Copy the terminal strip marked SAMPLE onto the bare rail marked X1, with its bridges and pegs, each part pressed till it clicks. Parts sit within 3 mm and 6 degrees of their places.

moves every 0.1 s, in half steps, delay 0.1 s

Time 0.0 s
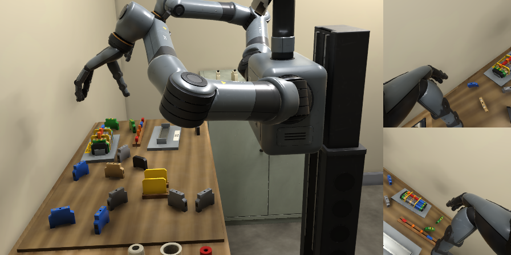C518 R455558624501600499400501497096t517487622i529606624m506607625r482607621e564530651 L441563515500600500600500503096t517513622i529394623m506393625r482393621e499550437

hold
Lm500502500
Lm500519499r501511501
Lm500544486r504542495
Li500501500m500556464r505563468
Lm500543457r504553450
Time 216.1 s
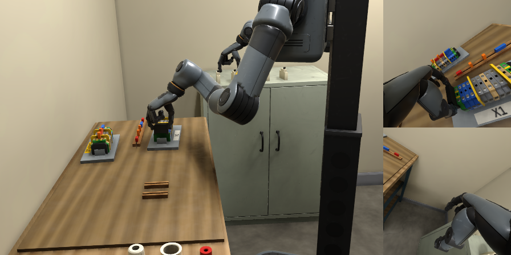C518 R545593730500600500407500536047t516503623i527589625m506544575r487540567e646556681 L470614587499600500599501517029t516486623i526425625m506455563r486457556e532574508

L500518502
L500520502
L500522500
L500526500
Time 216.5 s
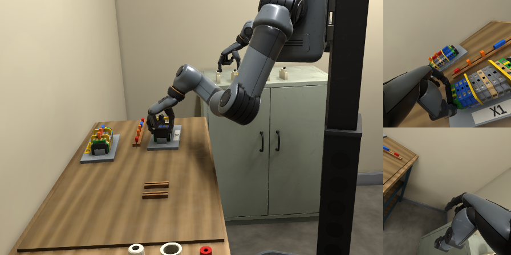C518 R545593729500600500407500536047t516503623i527589625m506544575r487540567e646556681 L470618588499600501599501517029t514485623i526425625m506455563r486457556e533574508

L502534500
L502544500t506461489
L502552498e502502500
L502554498
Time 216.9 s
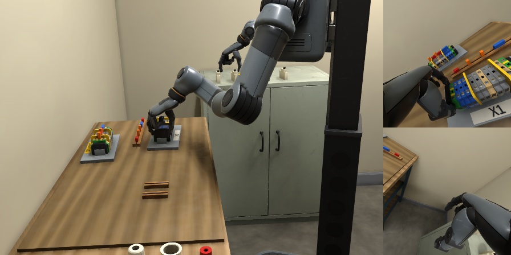C518 R546593729500600500407499536047t516503623i527589625m506544575r487540567e646556681 L471621588499600501599501517028t513485623i526425625m506455563r486457556e533574508

L498528498
L504522496
hold
hold
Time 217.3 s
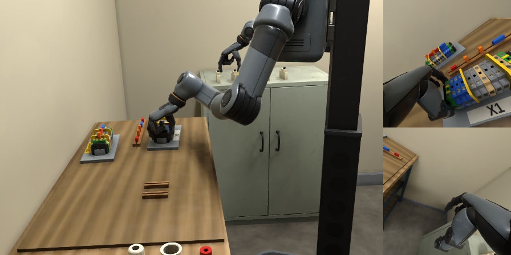C518 R546593729500600500407500536047t516503623i527589625m506544575r487540567e646556681 L470623588498600501599502517028t512485623i526425624m506455563r486457556e533574509

R476508480t501503500i500498500 L502514496t506470493i498529491
R456516456t500508500i499492500 L502506496t502490499i499510498
R437516435t500512500i499489500 L502504498t500501500i500499500
R427512423t500511500i499489500 L502496498t500502500
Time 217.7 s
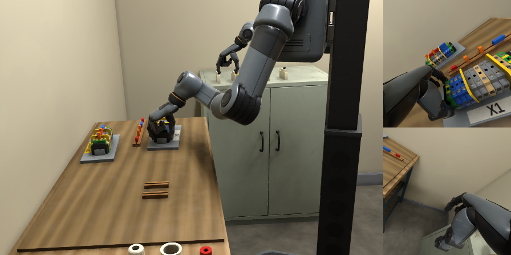C518 R540595724500600500407500536040t517508623i527584625m506544575r487540567e643559681 L470623588499600501599501517029t512485623i526424625m506455563r486457556e533574509

R423508415t500499500i500499500 L502472498t500502500i500499500
R423508415t501503500i500496499m500500499r500500499 L500446494t500502500i500499500
R423508415t500498500i500497500r500501500 L494420484t501506500i500496500m500500502r500501502
R423508415t500503500 L486410472t503509500i501490500m500501506r500501505e484480480
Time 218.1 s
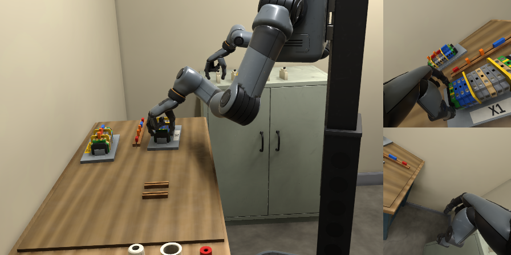C518 R521598703500600500407500536030t517514624i526576625m506544575r487540566e631566682 L470613586499600501599501517034t512489623i526421625m506455564r486458557e532573507

R423508417t500504500i500498500 L477414452t504509500i501489500m500502507r500502506e484474468
R423508417t500505500i500499500m500500501 L467426434t503505500i500493500m500501507r500502506e492470456
R423510415i499495499m500501500r500500499 L463442420m500500506r500501505e501468450
R423508413t500501500i500499500m500500501r500499500 L459454414t501500500r500500504e509466446
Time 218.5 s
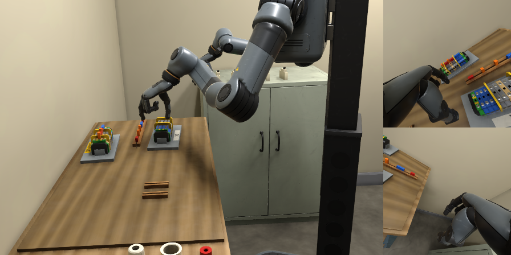C518 R504599685500600500406500535024t517518624i526573625m506544575r487541567e614572681 L463596574499600501599501517046t516497623i527411625m506457572r487460564e530567498

R423510415t500503500i500497500m500500499 L457466410e515464446
R423510417t500501500i500502500m500499500 L457472408498500500500
R425512417i500502500 L455482406
R425512417t500499500m500500501 L455488404
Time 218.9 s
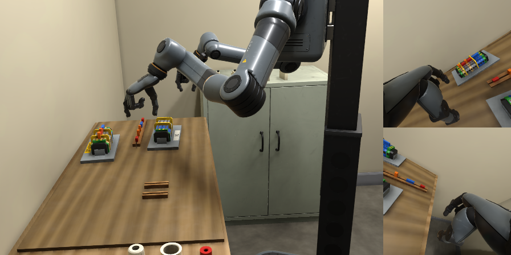C518 R490601669500600500406500535022t517519624i526572625m506544574r487540567e596576675 L456591556500600500599500516046t516497623i527411625m506456574r487460566e534560487

R423512417 L455496406
R423512417 L459502412
R425516417 L467510432
R425518417 L478514456
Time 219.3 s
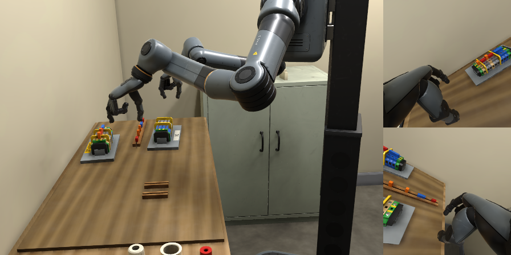C518 R473604651500600500406500535024t517518624i526574625m506544575r487540567e578577666 L446590537500600500599500516046t516497623i527411625m506456574r487460566e539555480

R425522417e422482455 L488510478e502492492
R427524419e420468475
R429530421e418454489
R433536429e420448487 L502500502
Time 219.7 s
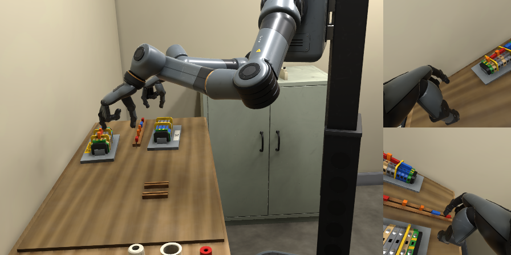C518 R455610631501600501406500535024t517518624i526574625m506544575r487540567e561570659 L444592533500600500599500516046t516497623i527411625m506456574r487460566e539554479

R453542451498502500500e446464479
R472540472
R490526488
R498508498
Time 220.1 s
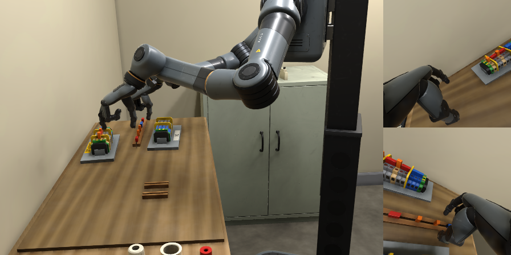C518 R448617623501600501406501535024t517518624i526574625m506544575r487540567e552565655 L444592533500600500599500516046t516497623i527411625m506456574r487460566e539554479

hold
hold
hold
hold
